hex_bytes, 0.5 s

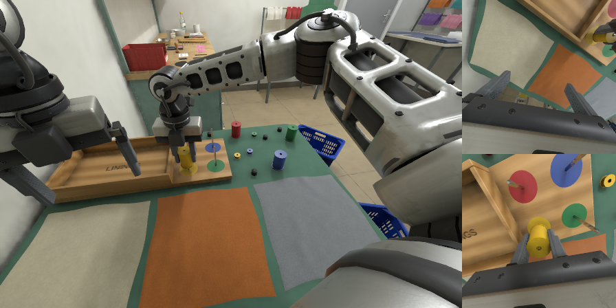R -130 343 365, 0 100 0, 100 0 5, 35. L -216 215 175, 0 100 0, 88 0 47, 110. Base. Head -28 42. Camera 410, 0 67 74, 100 0 0

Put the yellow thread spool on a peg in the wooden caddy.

7FE7FF89C800800800C63800800800800800800000800800800800800
